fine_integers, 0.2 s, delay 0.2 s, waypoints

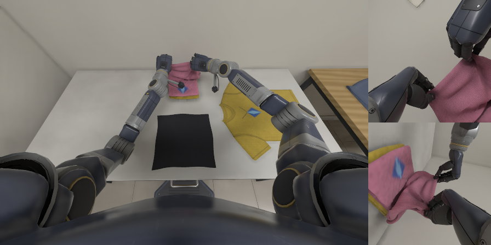R 739 -75 963, 88 0 -47, 4 100 8, 0, tips 20 46 124, 20 63 126, 5 55 127, -12 50 122, -28 52 109. L 736 83 967, 79 1 -61, -61 17 -78, 0, tips 14 -35 124, 22 -50 126, 2 -50 126, -13 -47 122, -28 -49 109. Base. Head 0 60. Camera 101 -1 1408, 50 0 -87, 0 -100 0
73940,-7530,96336,860,20553,535,0,1978,4618,12413,2034,6300,12613,462,5483,12704,-1247,5031,12183,-2761,5182,10906,73641,8332,96683,-15146,17845,-7346,0,1374,-3504,12383,2217,-5034,12571,152,-4965,12645,-1270,-4677,12157,-2797,-4920,10904,0,0,0,-15,10483

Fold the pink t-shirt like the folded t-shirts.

71573,-7483,94851,866,20551,528,0,1985,7912,10504,1986,4159,11783,459,4070,11965,-1248,5026,12185,-2754,5178,10907,71348,8423,95236,-15158,17990,-7306,0,1979,-6998,10705,1828,-2884,11480,533,-3824,11938,-1270,-4674,12158,-2789,-4917,10905,-14,-31,0,-3,10463
